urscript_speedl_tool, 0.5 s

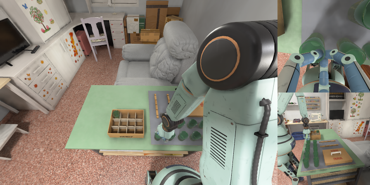R 153 689 209, 0 100 -1, 94 0 -35, 2, tips 0 -10 147, 6 5 146, -7 5 147. Base. Camera 1567, 0 77 64, 100 0 0

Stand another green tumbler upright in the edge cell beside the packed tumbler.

speedl(in_tool([0.002, -0.001, -0.027, 0.00, 0.00, 0.00]), a=5)
rq_move(230)
set_thumb([0.000, 0.018, -0.012])
set_index([-0.021, -0.011, -0.019])
set_middle([0.020, -0.012, -0.019])
set_base([0.000, 0.000, 0.000])
